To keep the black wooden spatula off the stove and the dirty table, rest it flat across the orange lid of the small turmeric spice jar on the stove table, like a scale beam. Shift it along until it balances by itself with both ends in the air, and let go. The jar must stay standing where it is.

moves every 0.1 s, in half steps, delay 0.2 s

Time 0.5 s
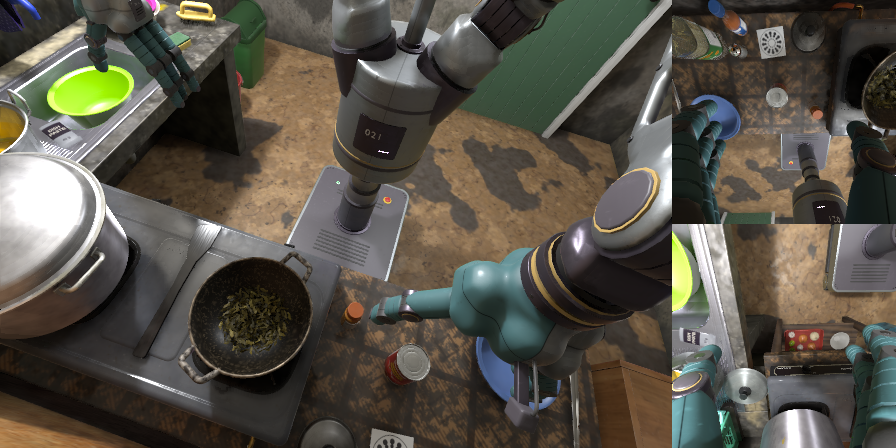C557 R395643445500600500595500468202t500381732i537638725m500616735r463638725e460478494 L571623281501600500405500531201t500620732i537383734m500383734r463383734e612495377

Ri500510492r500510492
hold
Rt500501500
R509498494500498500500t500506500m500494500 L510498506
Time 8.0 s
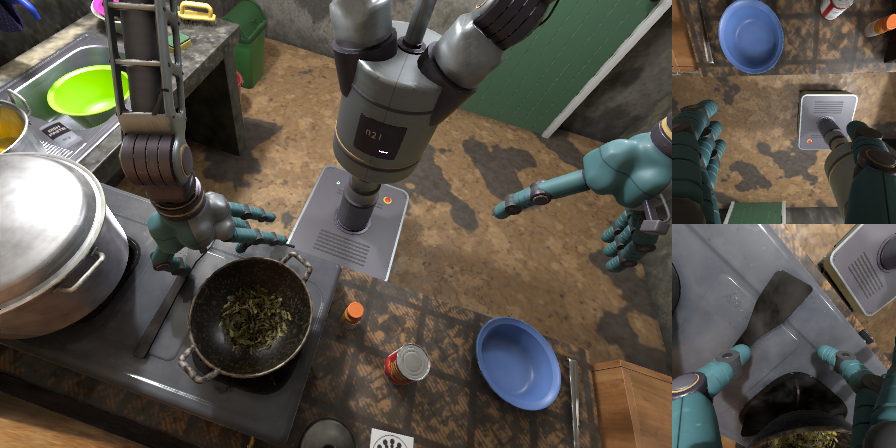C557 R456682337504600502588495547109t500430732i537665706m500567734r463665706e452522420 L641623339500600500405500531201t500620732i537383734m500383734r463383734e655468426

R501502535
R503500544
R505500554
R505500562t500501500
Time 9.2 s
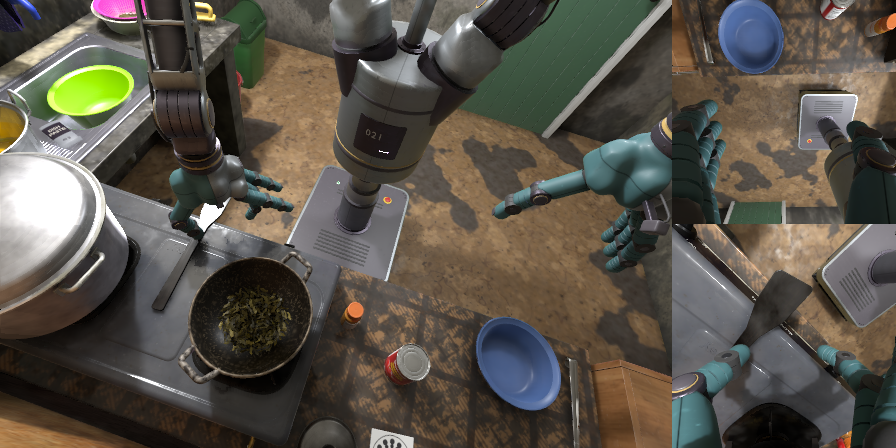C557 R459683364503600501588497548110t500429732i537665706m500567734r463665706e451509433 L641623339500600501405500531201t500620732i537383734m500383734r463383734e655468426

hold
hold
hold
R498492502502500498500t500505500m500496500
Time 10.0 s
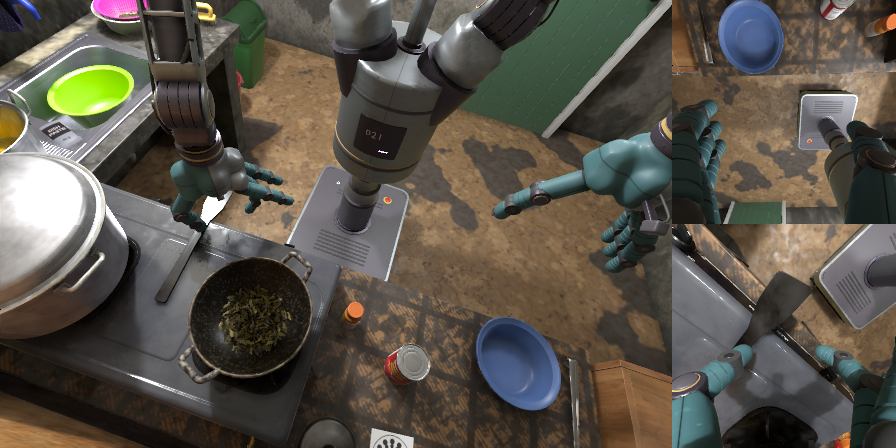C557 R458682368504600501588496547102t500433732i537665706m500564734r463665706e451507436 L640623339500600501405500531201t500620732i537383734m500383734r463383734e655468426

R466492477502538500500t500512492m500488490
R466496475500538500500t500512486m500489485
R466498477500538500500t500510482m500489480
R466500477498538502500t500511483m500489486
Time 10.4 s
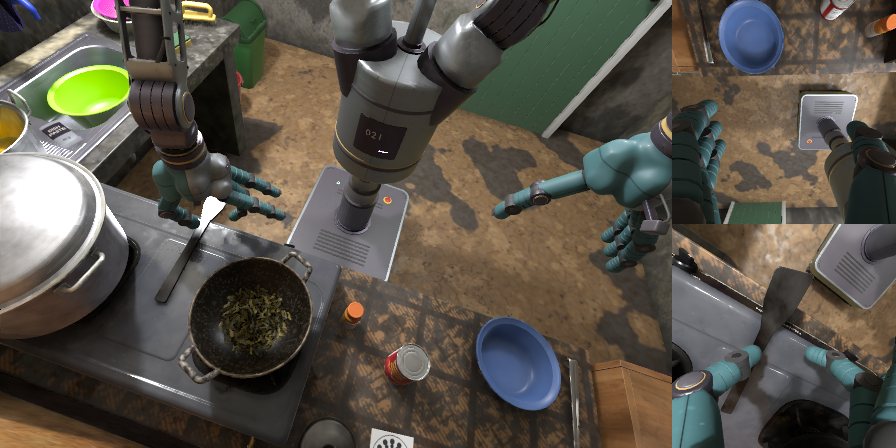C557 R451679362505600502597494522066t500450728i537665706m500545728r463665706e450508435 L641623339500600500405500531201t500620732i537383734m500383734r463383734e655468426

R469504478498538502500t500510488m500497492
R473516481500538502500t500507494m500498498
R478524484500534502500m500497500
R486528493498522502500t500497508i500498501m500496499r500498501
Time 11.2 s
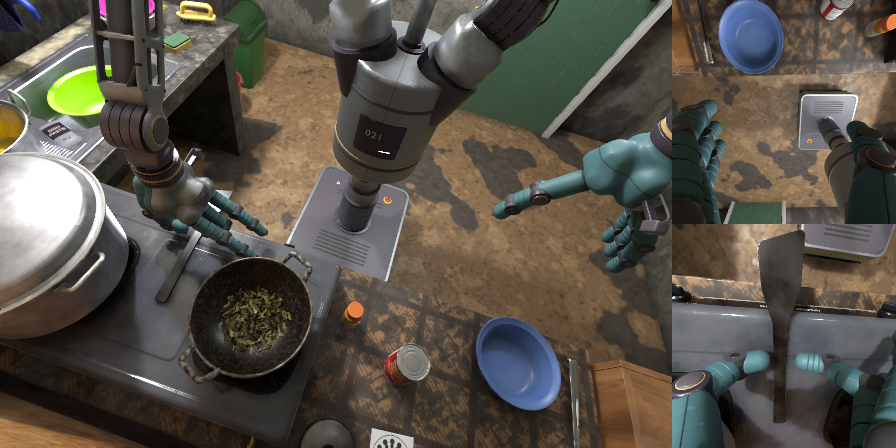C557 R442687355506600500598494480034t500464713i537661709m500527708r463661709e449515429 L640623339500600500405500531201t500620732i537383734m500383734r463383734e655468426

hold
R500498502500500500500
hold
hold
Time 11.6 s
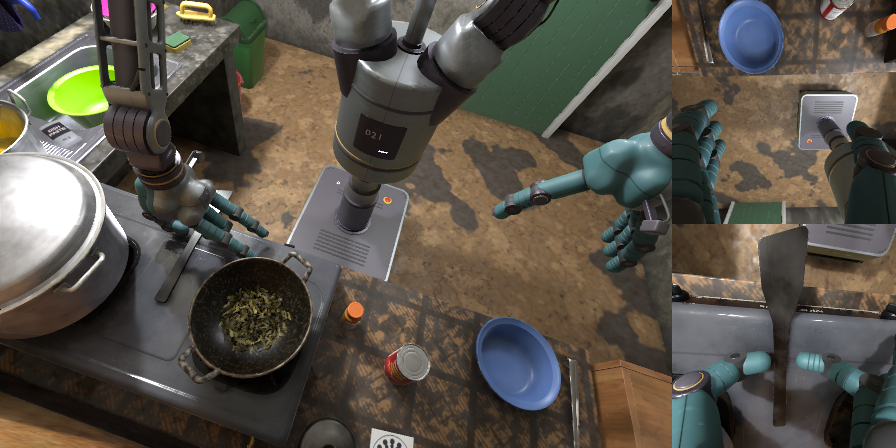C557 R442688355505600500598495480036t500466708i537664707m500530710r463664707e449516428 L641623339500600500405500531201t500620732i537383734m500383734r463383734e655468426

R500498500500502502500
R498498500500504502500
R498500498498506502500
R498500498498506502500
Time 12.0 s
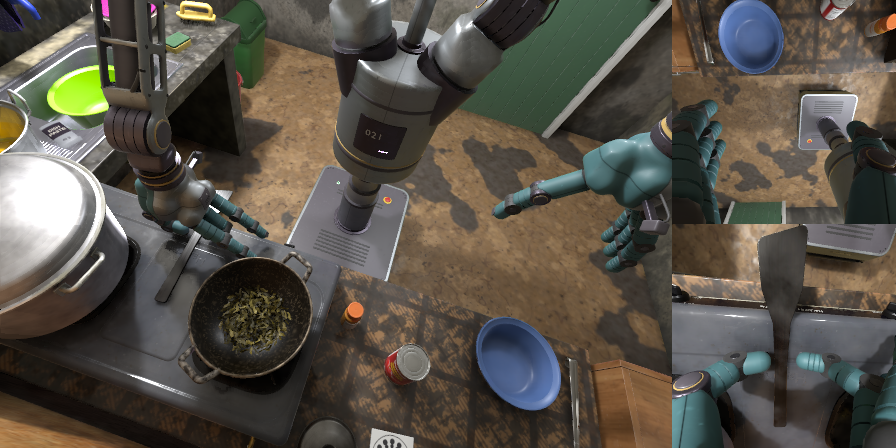C557 R442688355505600500598495479036t500466708i537664707m500530710r463664707e449516427 L640623339500600500405500531201t500620732i537383734m500383734r463383734e655468426

R498504500
R498506502
R498510502
R500508502
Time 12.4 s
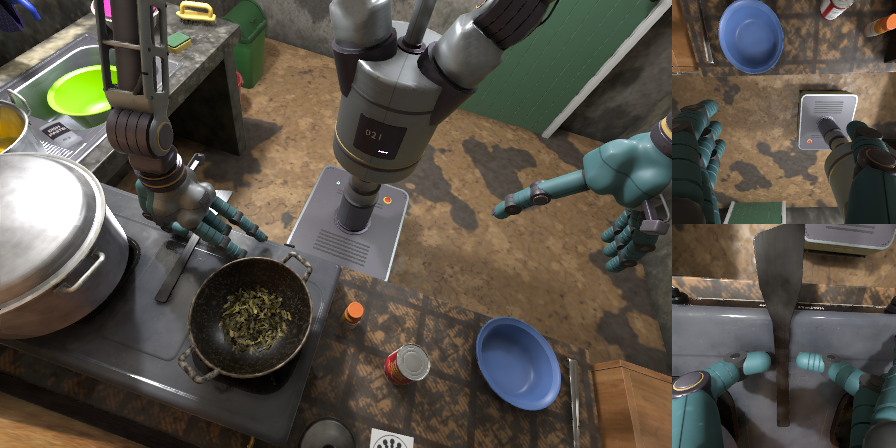C557 R441689355504600499597496476036t500466708i537664707m500530710r463664707e450516426 L641623339500600500405500531201t500620732i537383734m500383734r463383734e655468426

R500508502
R500508502
R500496502
hold
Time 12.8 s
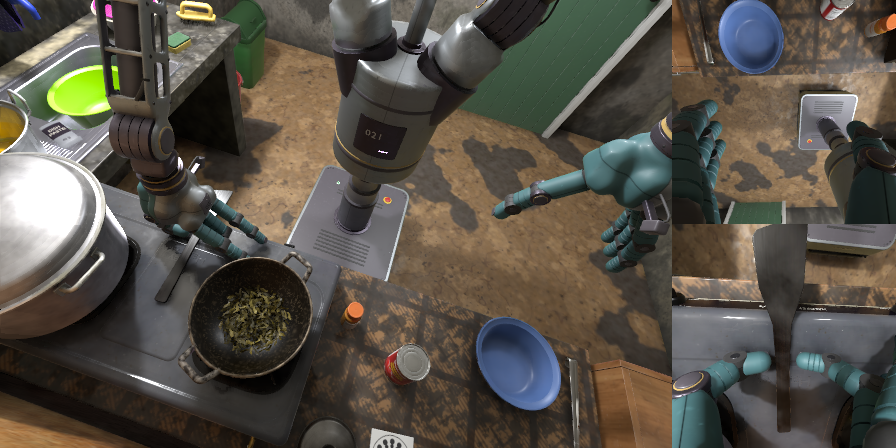C557 R441692355504600499597496476036t500466708i537664707m500530710r463664707e450518425 L641623339500600500405500531201t500620732i537383734m500383734r463383734e655468426

hold
hold
hold
hold
Rt500502500m500499500
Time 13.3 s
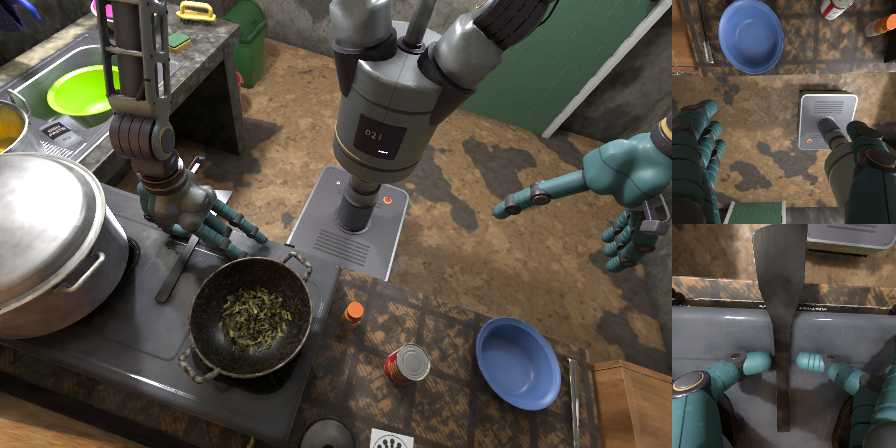C557 R441692355504600499597496476036t500466708i537664707m500530710r463664707e450518425 L641623339500600500405500531201t500620732i537383734m500383734r463383734e655468426

Rt500506500m500495500
hold
Rm500495500
Rt500503500m500495500
Rt500503500m500495500
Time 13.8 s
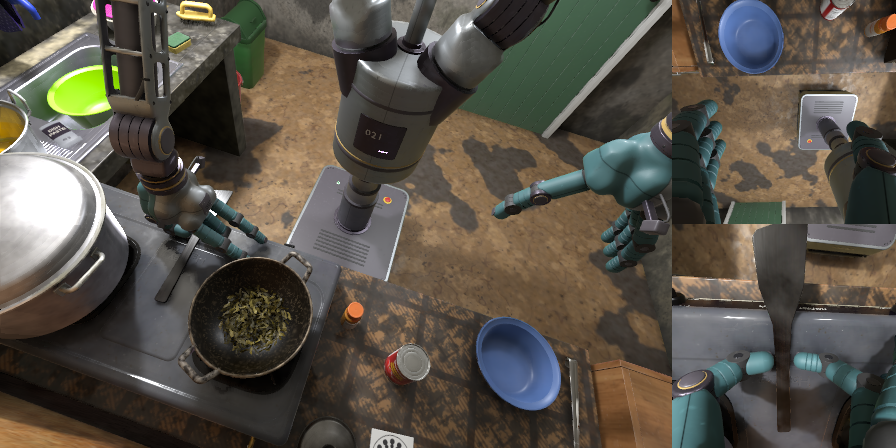C557 R441692355504600499597496476027t500471708i537664707m500526710r463664707e450518425 L641623339500600500405500531201t500620732i537383734m500383734r463383734e655468426

Rt500503500m500495500
Rt500504500m500495500
Rt500500499m500499499
Rt500501498i500495504m500497498r500495504
Ri500490508r500490508
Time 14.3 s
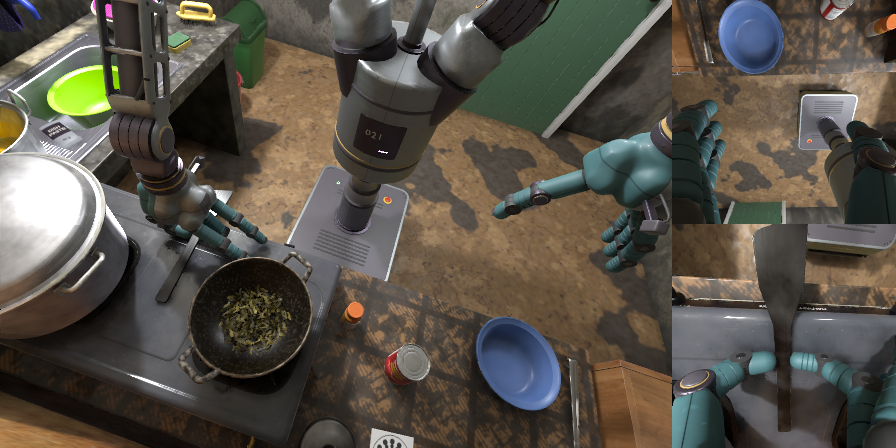C557 R441691355504600499597496476019t500474709i537664707m500521711r463664707e450518425 L641623339500600500405500531201t500620732i537383734m500383734r463383734e655468426

Rt500503498i500490508m500495498r500490508
Rt500503499i500490508r500490508
Ri500490507r500490507
Ri500489507r500489507
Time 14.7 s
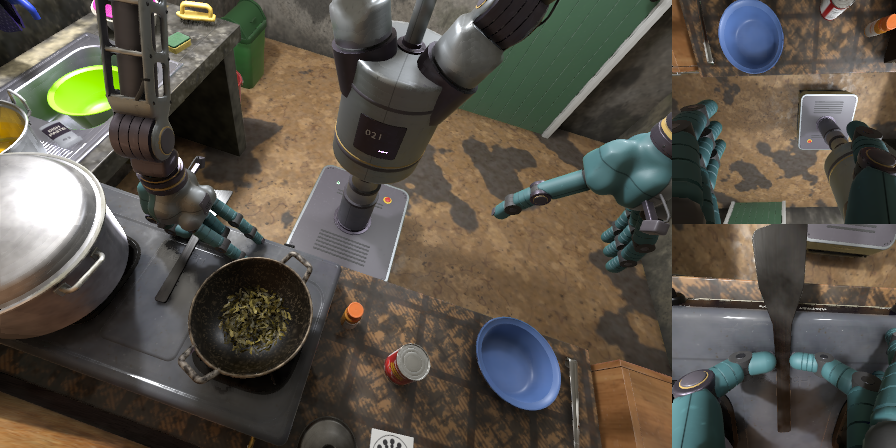C557 R441692355504600499597496476019t500473708i537655714m500520710r463655714e450518425 L640623339500600500405500531201t500620732i537383734m500383734r463383734e655468426

Ri500489507r500489507
Rr500492505
Rt500503499i500492505r500493505
Ri500491505r500494504
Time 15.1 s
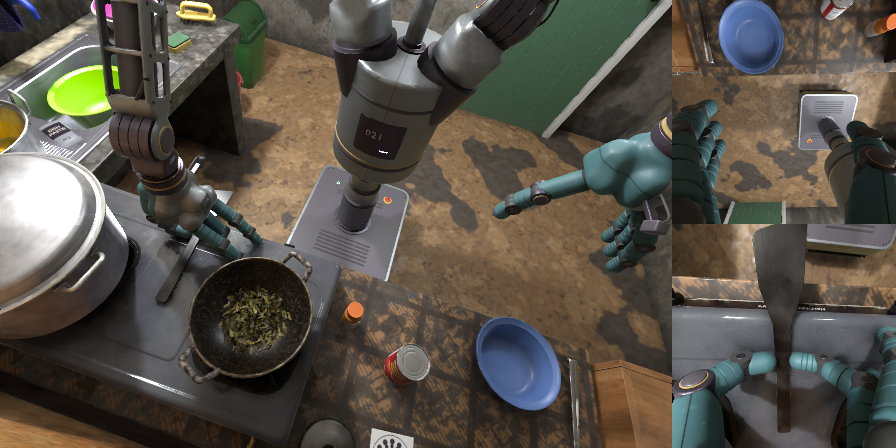C557 R442691354504600499597496476018t500474708i537646720m500520710r463643722e450518425 L641623339500600500405500531201t500620732i537383734m500383734r463383734e655468426

hold
hold
R497498503
R497496503
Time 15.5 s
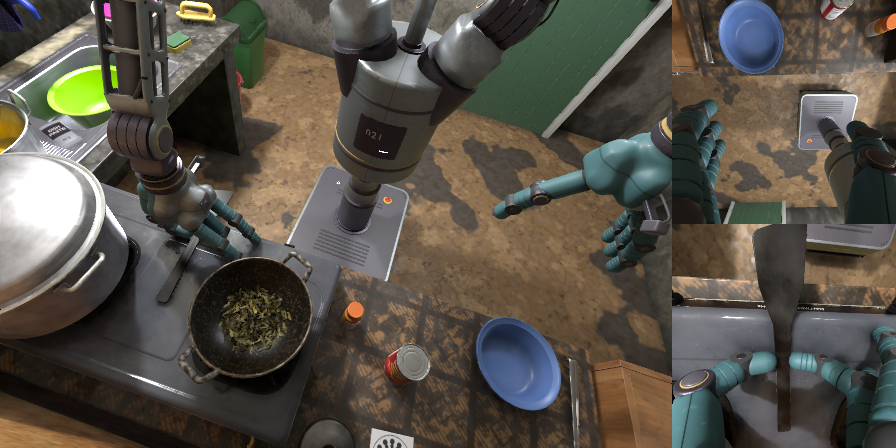C557 R442691354505600499597495476017t500474708i537643722m500520710r463641724e449518426 L641623339500600500405500531201t500620732i537383734m500383734r463383734e655468426

R497494503
R498490502
R498484502t500503499i500494504m500495498r500495503
R500480502i500493504r500492504
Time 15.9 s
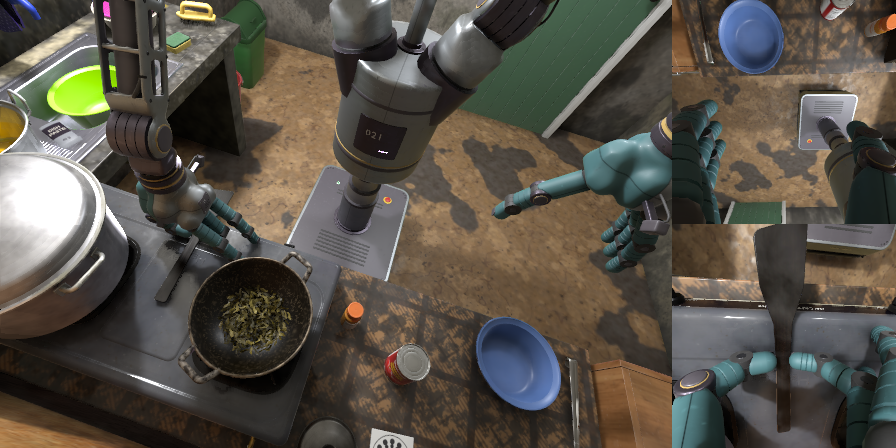C557 R441691355505600499597495476017t500474708i537641723m500520710r463639725e449518426 L640623339500600500405500531201t500620732i537383734m500383734r463383734e655468426

R500478502i500492505r500492504
R502478502i500491505r500493503
R500480502i500492504m500494497r500494503
hold
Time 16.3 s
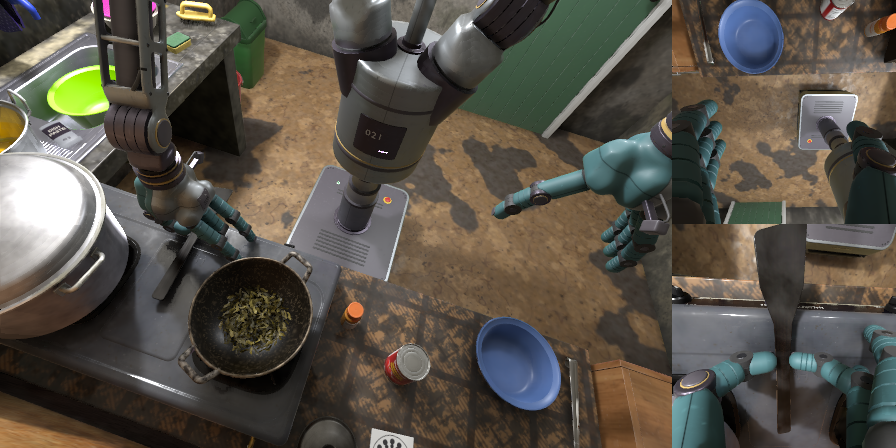C557 R441687355504600499597496476017t500475708i537632728m500520711r463630729e450515427 L640623339500600500405500531201t500620732i537383734m500383734r463383734e655468426

hold
hold
Ri500498501r500499500
hold
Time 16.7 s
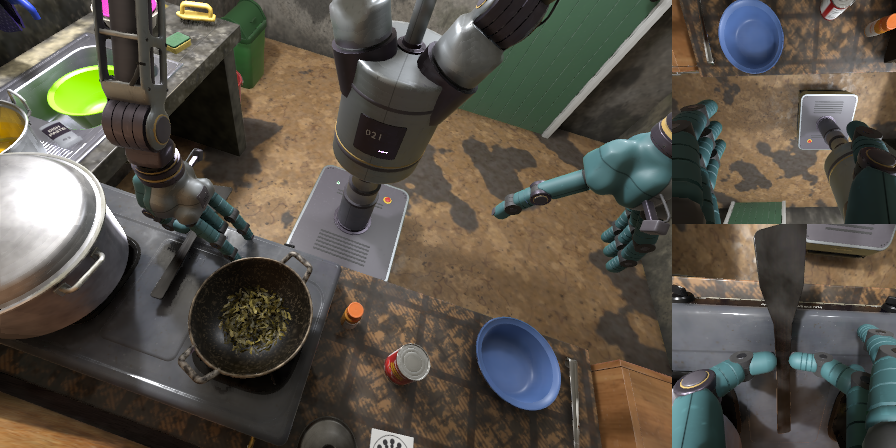C557 R441686355504600499597496476017t500474708i537626731m500520711r463626732e451514428 L641623339500600500405500531201t500620732i537383734m500383734r463383734e655468426

R501494504
hold
R501494504
hold
hold
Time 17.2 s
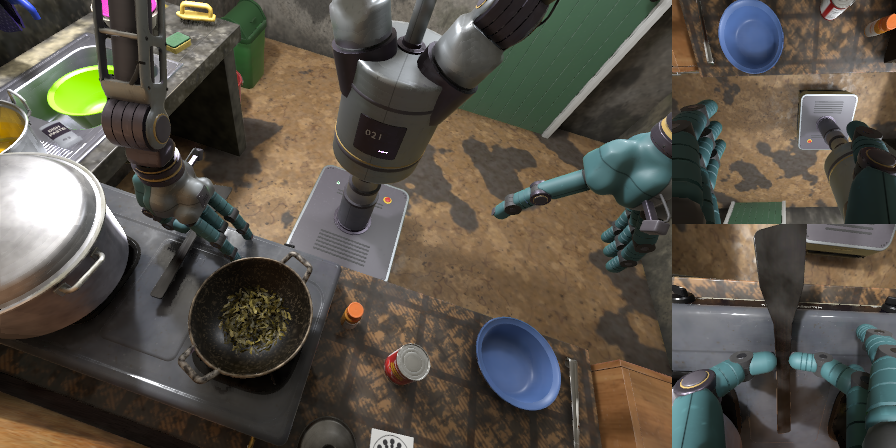C557 R441685355504600499597496476017t500474708i537624732m500520711r463625732e451514428 L641623339500600500405500531201t500620732i537383734m500383734r463383734e655468426

R508484509
R516470517
R526452525
R534440534
R547426537
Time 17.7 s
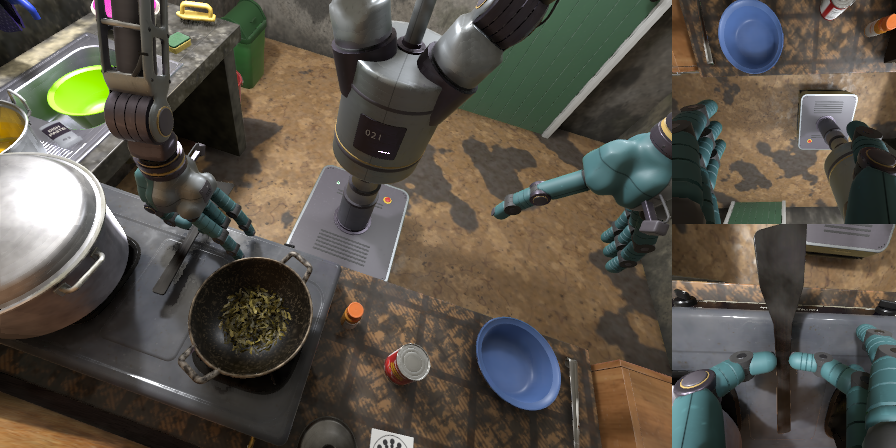C557 R443682357503600499597496476017t500474708i537624732m500520711r463625732e452511430 L640623339500600501405500531201t500620732i537383734m500383734r463383734e655468426

R559416538502500500500
R571412534
R579414526504498499500
R587422514504496501500
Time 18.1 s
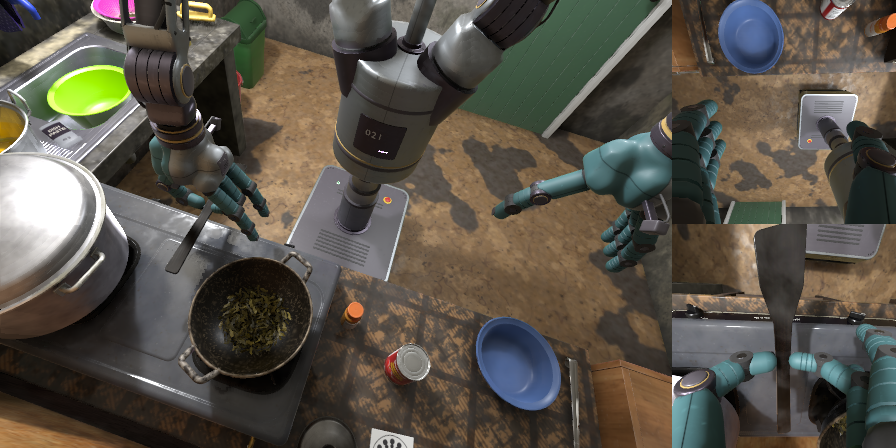C557 R454667364503600498597497476017t500474708i537624732m500520711r463625732e458498438 L641623339500600501405500531201t500620732i537383734m500383734r463383734e655468426

R593430503504494501500
R599440487504492501500
R603450474504492501500
R607462463504492501500
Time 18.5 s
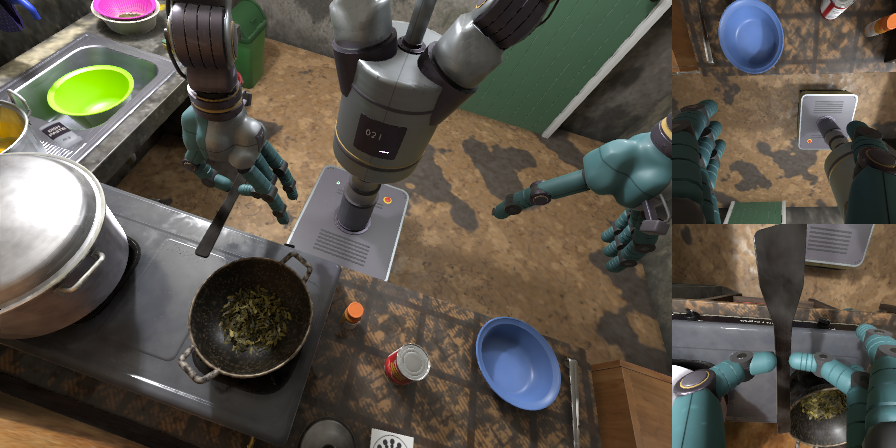C557 R471651367501600498598499479017t500474708i537624732m500520711r463625732e468485446 L641623339500600501405500531201t500620732i537383734m500383734r463383734e655468426

R604472453502494502500
R601480448500494502500
R598488442500492502500
R597494438500492502500
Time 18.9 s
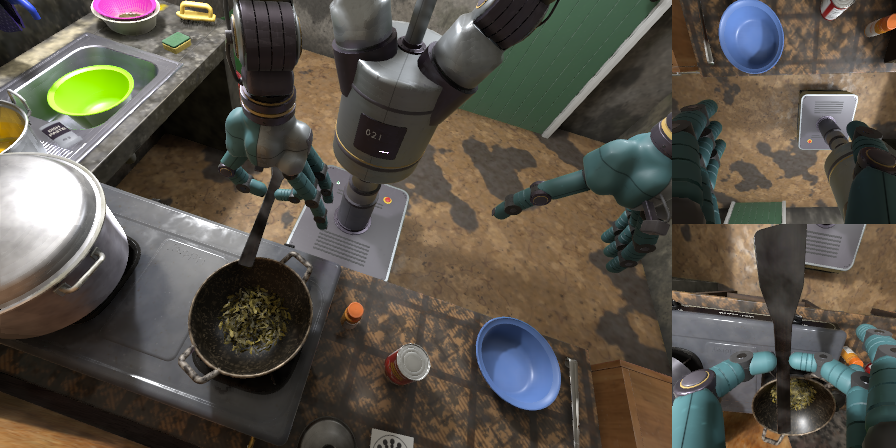C557 R493645358498600500599502483017t500474708i537624732m500520711r463625732e477483441 L641623339500600500405500531201t500620732i537383734m500383734r463383734e655468426

R595500437500492502500
R594504435498492502500
R592510435498492502500
R593516437497494503500
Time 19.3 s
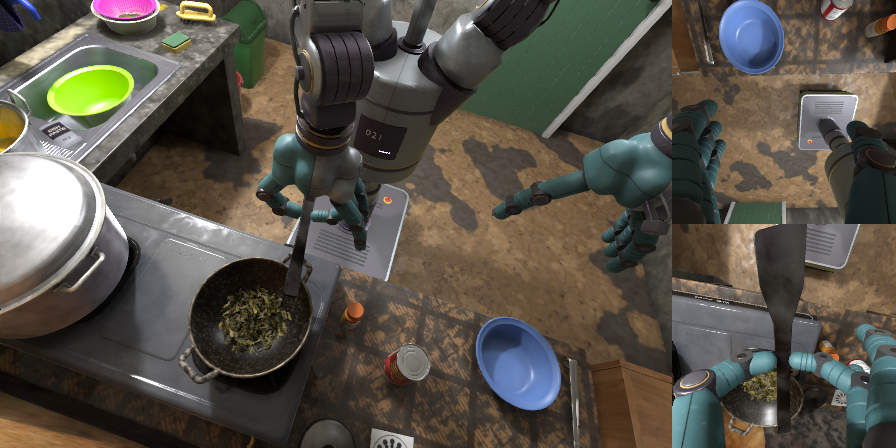C557 R513644345496600502599504489017t500474708i537624732m500520711r463625732e487486428 L641623339500600500405500531201t500620732i537383734m500383734r463383734e655468426

R591522437497494503500
R589528436496494501500
R584534435496494501500
R581542438
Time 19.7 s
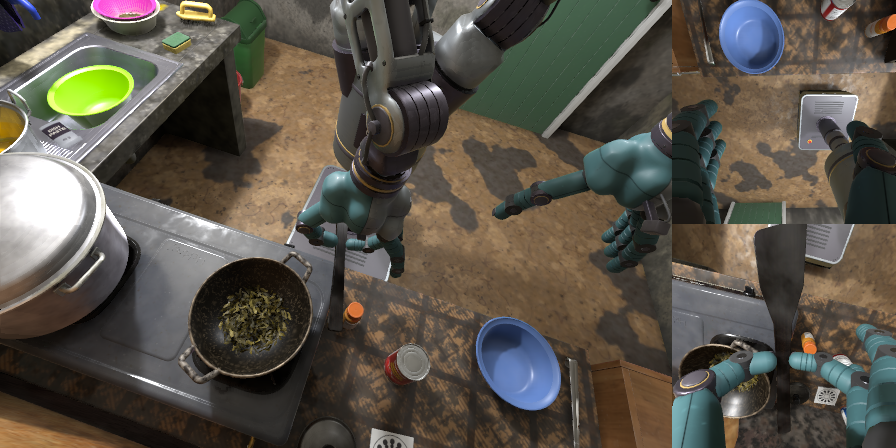C557 R533648331493600502600507493017t500474708i537624732m500520711r463625732e499494413 L641623339500600500405500531201t500620732i537383734m500383734r463383734e655468426

R577546438496498499500
R568548444
R557546453
R545540464
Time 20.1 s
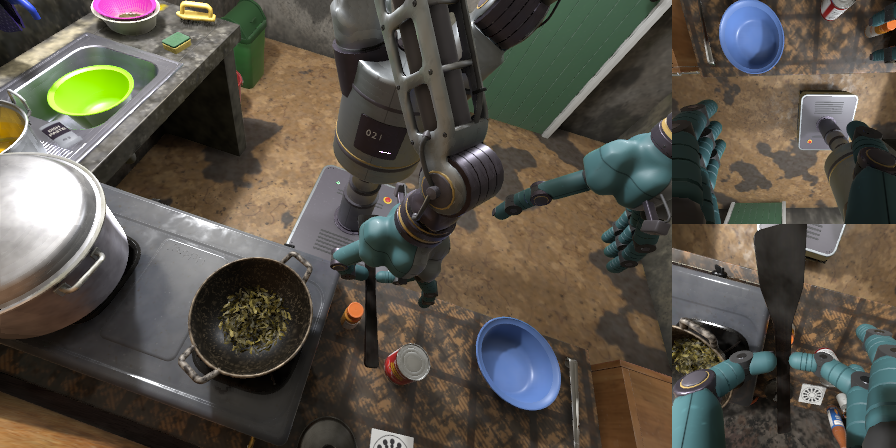C557 R550658318492600503600508495017t500474708i537624732m500520711r463625732e512506399 L641623339500600500405500531201t500620732i537383734m500383734r463383734e655468427

R533534471
R522524479
R515516484
R507506492
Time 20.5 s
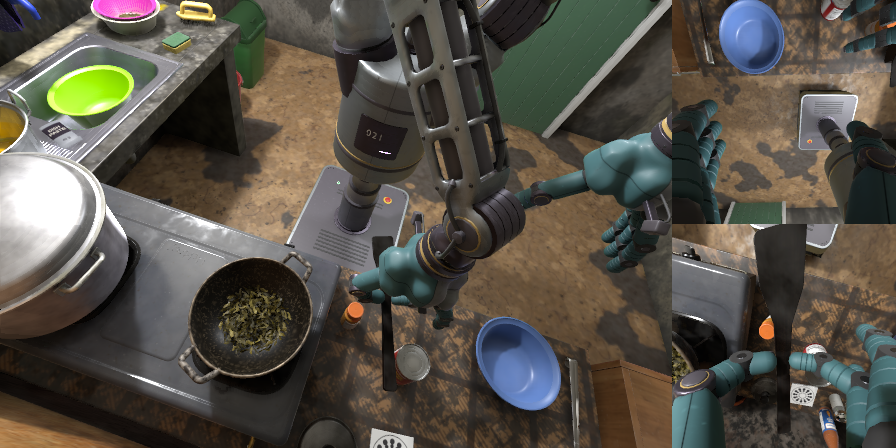C557 R559667310492600502600508495017t500474708i537624732m500520711r463625732e520517391 L641623339500600500405500531201t500620732i537383734m500383734r463383734e655468427

hold
hold
hold
R498496502
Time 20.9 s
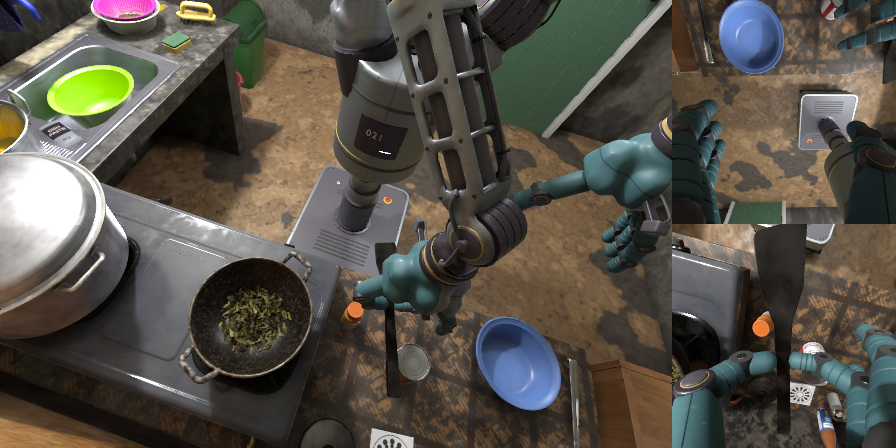C557 R561669308493600501600507495017t500474708i537624732m500520711r463625732e522520389 L641623339500600500405500531201t500620732i537383734m500383734r463383734e655468427

hold
R498496502
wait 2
R487502507
R475512509
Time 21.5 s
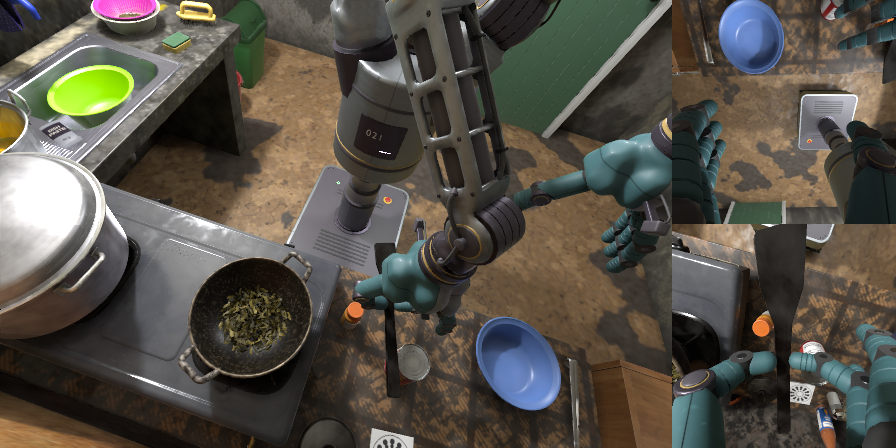C557 R561669308493600501600507495017t500474708i537624732m500520711r463625732e522520389 L641623339500600501405500531201t500620732i537383734m500383734r463383734e655468426

R460526513
R454534516
R450542517
R456542516
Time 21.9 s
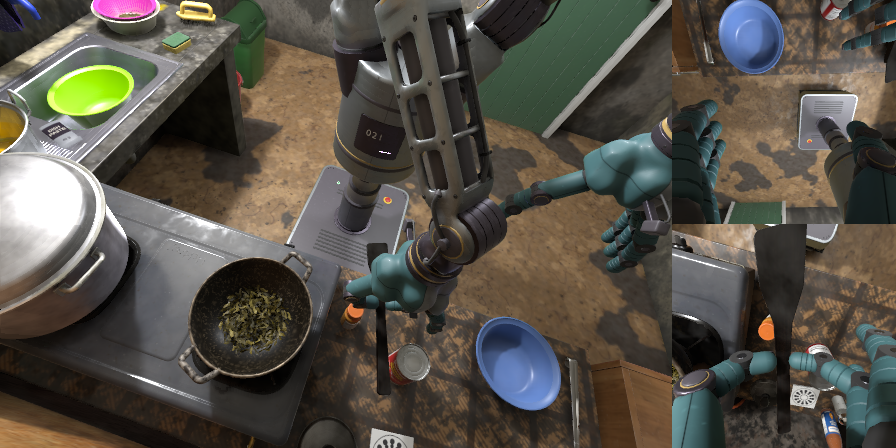C557 R555673309493600501600507495017t500474708i537624732m500520711r463625732e520520389 L641623339500600500405500531201t500620732i537383734m500383734r463383734e655468426

R468540513498498500500
R477536509
R488528509
R493520506
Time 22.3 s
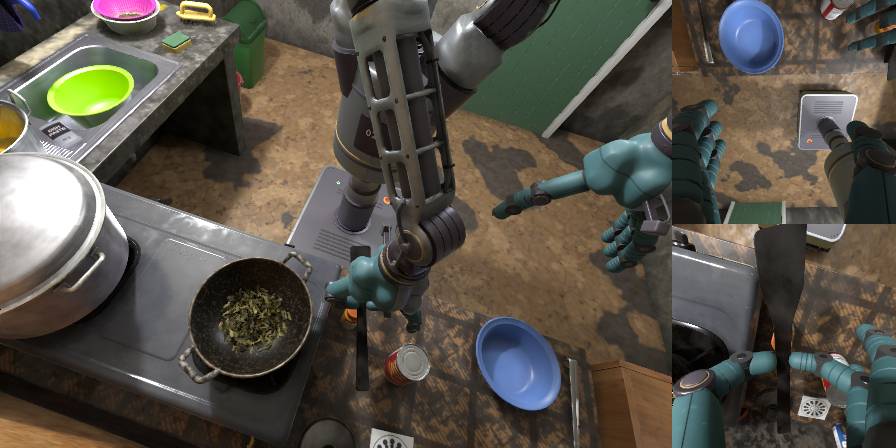C557 R547682312493600500600507496017t500474708i537624732m500520711r463625732e515523388 L641623339500600500405500531201t500620732i537383734m500383734r463383734e655468427

R498508502
hold
hold
hold
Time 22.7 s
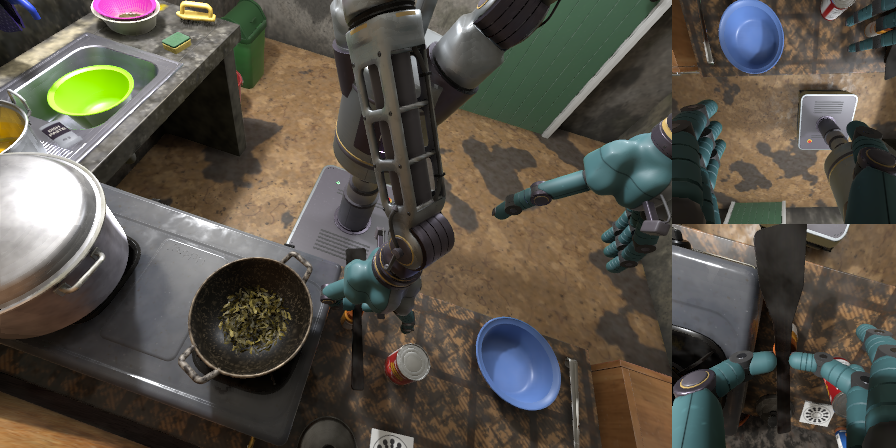C557 R546687312493600500600507496017t500474708i537624732m500520711r463625732e515525387 L641623339500600500405500531201t500620732i537383734m500383734r463383734e655468426

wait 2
R498500502
R501504504502502498500
R501508504
R500508502
R498508502
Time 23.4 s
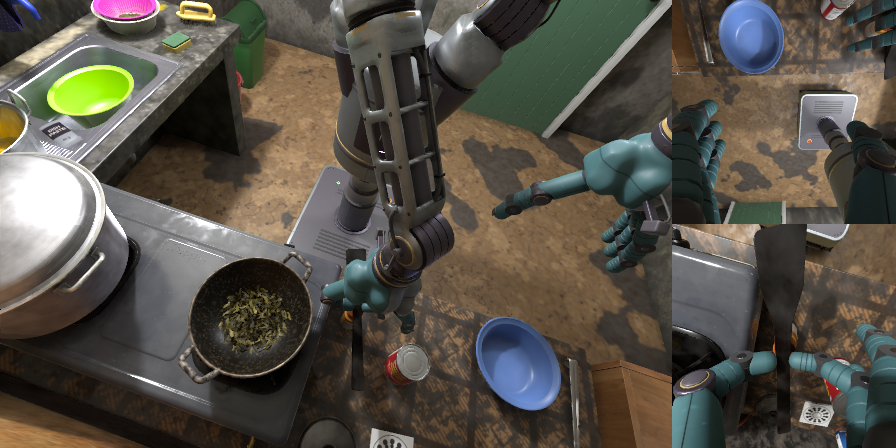C557 R546687312493600500600507496017t500474708i537624732m500520711r463625732e515526387 L641623339500600500405500531201t500620732i537383734m500383734r463383734e655468426

R498508502
R499508504
R499508504m500493496
R498494502
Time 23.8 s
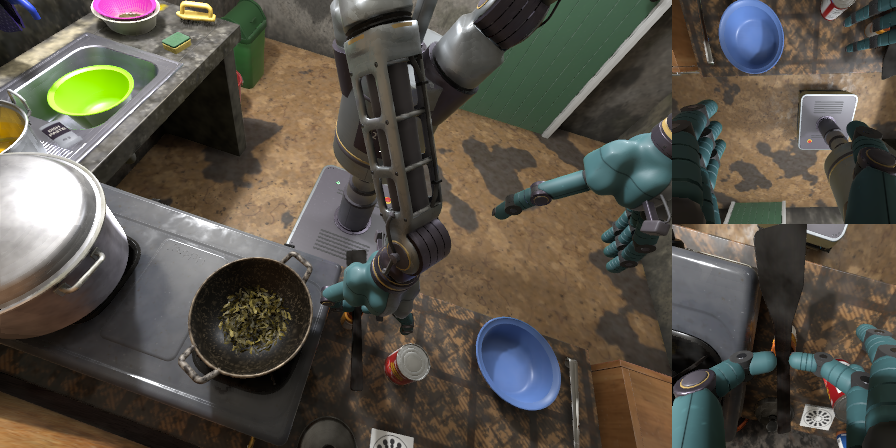C557 R547689312494600501600506495017t500474708i537624732m500520711r463625732e515528386 L641623339500600500405500531201t500620732i537383734m500383734r463383734e655468426

hold
R498494502
hold
hold
